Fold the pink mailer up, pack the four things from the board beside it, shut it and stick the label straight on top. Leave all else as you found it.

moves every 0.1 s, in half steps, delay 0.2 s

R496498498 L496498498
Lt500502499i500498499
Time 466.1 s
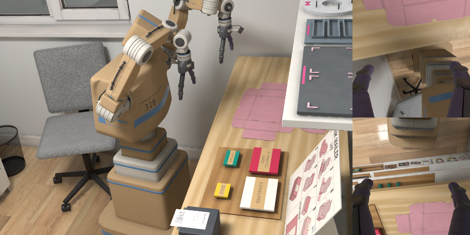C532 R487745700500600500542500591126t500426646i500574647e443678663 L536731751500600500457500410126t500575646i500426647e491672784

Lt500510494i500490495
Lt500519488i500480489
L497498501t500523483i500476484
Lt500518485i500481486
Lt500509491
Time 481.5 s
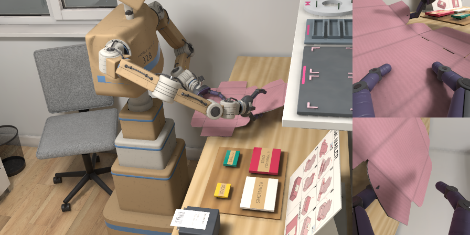C532 R565763686567534566518406530087t500447646i500551647e468710640 L520785726560528425422501438070t500544646i500458647e485758834

R398480550462430446500t500503500e481474475 L498506504
R398502537465432443500t500504500e483488481 L498506504
R401518525468434442500e482498482
R407530517469446445500e482496482
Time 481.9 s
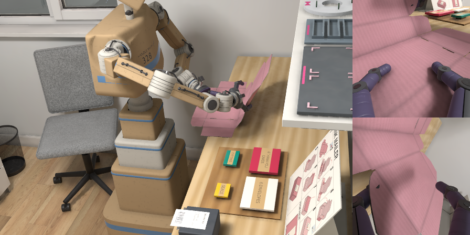C532 R547757696545536582468421552086t500448646i500551647e464702634 L520785726560528425422501438070t500544646i500457646e485758834

R419530516473462451500e474494476
R431530513476472457500t500501500e476496480
R441532511478474463500e477504482
R454532509482478469500e484508488
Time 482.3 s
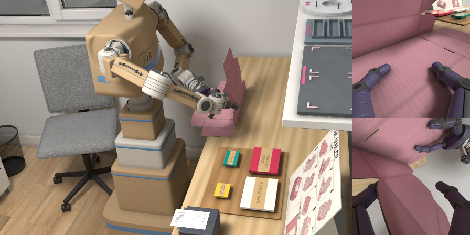C532 R528762700528540587424454546084t500450646i500551647e459700629 L520785726560528425422501438070t500544646i500457646e485758834

R464530505484482474500t500501500e488512492 Le507496499
R477518502488488483500t500501500
R490506502t500501500
Rt500501500 Li500499501
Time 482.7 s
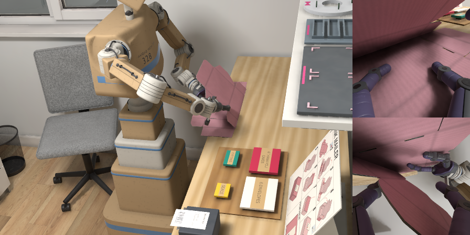C532 R518769701524546586409480537085t500450646i500551647e455702626 L520785726560528425422501438070t500544646i500457646e485758834

Rt500501500
L499498502500500500500
hold
hold
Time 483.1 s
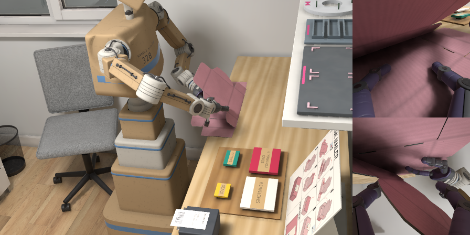C532 R517770701524547585408483535085t500449646i500551647e455702626 L520785727560528425422501438070t500544646i500457647e485758834

hold
hold
Ri500500499 L499498502
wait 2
Lt500499499i500500499
R506490501505504509500i500489500 Lt500502499i500497499
R530468499514516527500t500501500i500487501 Lt500503499i500496499
R555450496524526543500t500499500i500487501 Lt500503500
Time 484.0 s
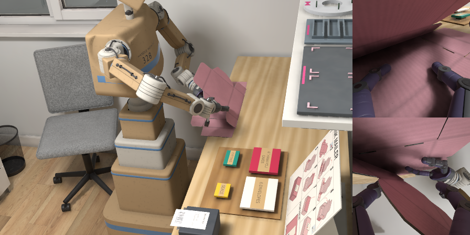C532 R517770701524547585408483535085t500449646i500550646e455701626 L520785726560528425422501438070t500544646i500457647e485758834

R576446490530532552500t500499500i500488500 Li500497500
R583460485532534553500i500488500 Lt500502501
R578482482534534545500t500504500i500497499
R570500480535536537500t500516499i500485496 Li500498500
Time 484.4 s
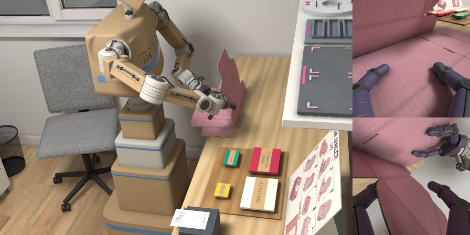C532 R530761699526540588426450545070t500448646i500534647e457703628 L520785726560528425422501438075t500546645i500454646e485758834

R560508482532538535500t500526497i500473491
R553512486526540533500t500528495i500468488
R545516490521538530500t500524495i500473490 Lt500499500i500499500
R529518472515536523500t500500502i500517507
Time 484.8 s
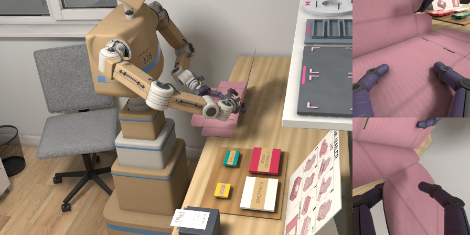C532 R544761696539529588457422545029t500468644i500514641e461713634 L520785726560528425422501438077t500547646i500453646e485758834

R511518423511540519500t500494504i500526510 Li500500501
R485516379510544516500t500493504i500529509
R459514360511546514500t500498501i500511503 Lt500499500i500503500
R433510381514540513500i500502501e401498439 L497490501t500495500i500509500
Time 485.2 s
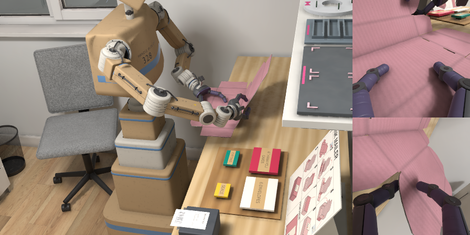C532 R550765688554528580480412544024t500476645i500516644e457719633 L520785727560528425422501438077t500547646i500453646e485758834

R402504426513526515500 L496470503501500503500t500491500i500515499
R381498480514508518500 L504456497504510495500t500501500i500499500
R368494520514496518500 L518460486512534475500
R365496554514488518500 L534470476519556456500
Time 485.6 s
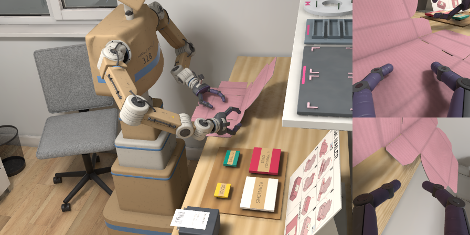C532 R538768664571529565502408539036t500474646i500527647e437718620 L520783727559529425422500438065t500542646i500461647e486758834

R365502581514482518500 L538476472523566449500i500496500e597406516
R370508599513480515500 L538476472524570450500e591400500
R377512612513480511500 L537476474526568450500e582402482
R383518623512482508500 L538476472526570450500e573404464
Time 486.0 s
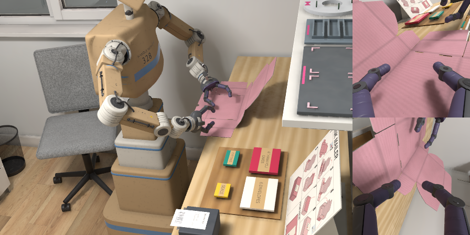C532 R508768674562531572513406530036t500474646i500526647e418713614 L526776721536526411409533473074t500546646i500455647e501745838

R393528633510488503500 L539474470525570448500e565406443
R423546632509492500500 L536480471524566451500e553412428
R474578623508496497500 L533496474524558456500
R526584612506498496500 L526510479518546467500
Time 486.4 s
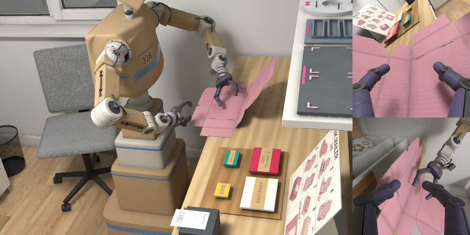C532 R485773699554528579515404524036t500474646i500526647e412716614 L533771714502536407427564523075t500546646i500455647e515726832

R571552601e590586566 L514522489510526480500
R582514578e584548552 L503526499
R552496543 L498522504
L497516501
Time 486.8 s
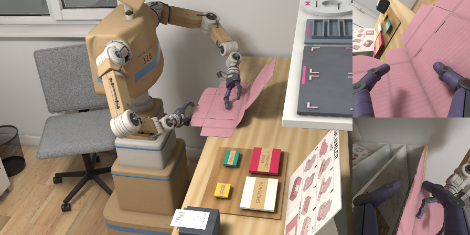C532 R492786721553524581513403520036t500474646i500526647e425736625 L537775711486547413449572547075t500546646i500455647e521716818

R501496498 L498510499
L498508499t500505501
L500506500501500498500t500507501
Lt500509501
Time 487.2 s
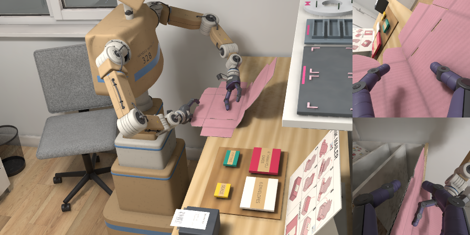C532 R496786725553524581513403521036t500474646i500526647e431738629 L537777711486547413449572547069t500540646i500455647e520718817

Lt500510500
Lt500511500
Lt500512500
R500498500 Lt500513500
R503500499 Lt500514500
Lt500514500
